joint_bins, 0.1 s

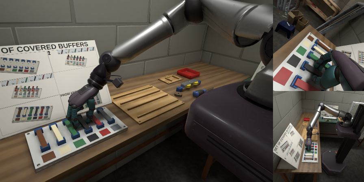R joints 17 80 57 93 -40 26 -58, 465 295 23, -1 4 -100, -10 99 4, 19, tips 15 29 124, 25 64 125, 7 64 125, -10 43 57, -22 42 51. Torso joints 750. Base. Camera -33 405 398, 74 -50 -45, -53 -85 6

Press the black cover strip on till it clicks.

128 128 128 128 128 128 128 53 128 128 128 128 128 128 128 128 128 128 129 130 129 127 131 128 128 128 128
